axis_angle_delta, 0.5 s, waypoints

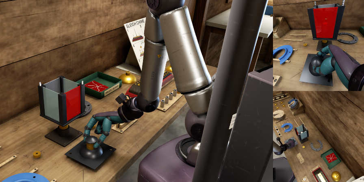R 369 175 56, -12 63 -77, 99 17 -1, 26, tips 15 22 125, 24 63 126, 6 63 125, -10 41 57, -21 41 52. Camera -295 596 665, 65 -60 -46, -64 -76 8

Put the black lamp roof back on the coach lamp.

position: -0.1 0.0 13.1; rotation: -0.41 0.91 0.01 6.0; gripper: 1.1; thumb: 0.3 1.9 -0.5; index: -0.1 -1.0 -0.3; middle: -0.1 -0.9 -0.3; ring: 0.0 0.2 -0.1; little: 0.0 0.1 -0.1
